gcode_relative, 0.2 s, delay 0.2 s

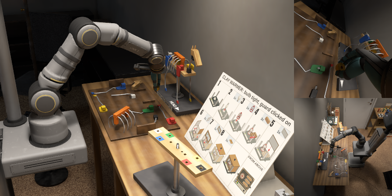R 534 173 132, 0 -2 -100, 50 87 -1, 20, tips 12 23 105, 20 54 106, 5 56 105. Base. Camera 43 -1132 761, 29 85 -44, 95 -33 0

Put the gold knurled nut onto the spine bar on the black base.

G91 G1 X0.0 Y-0.9 Z0.2 A0.1 B0.0 C0.0 S4.3
M100 (thumb) 0.8 0.0 -1.0
M100 (base) 0.0 -26.5 0.0
